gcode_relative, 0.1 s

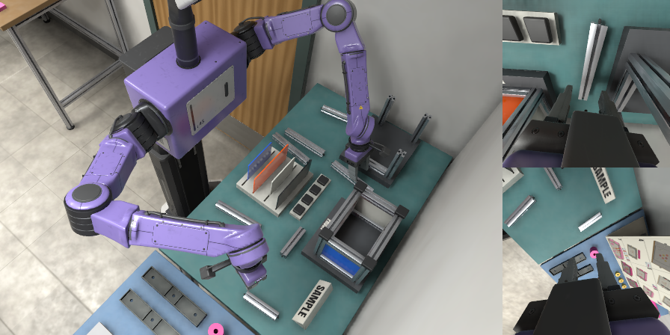R 531 -329 297, 1 0 -100, 95 -32 0, 38. L 557 259 75, 27 -3 -96, 12 99 0, 51. Base. Camera 712 -550 1239, -33 42 -84, 78 63 1

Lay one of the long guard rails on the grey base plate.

T2 G91 G1 X0.0 Y-0.2 Z-8.4 A0.0 B0.1 C0.5 S51.5
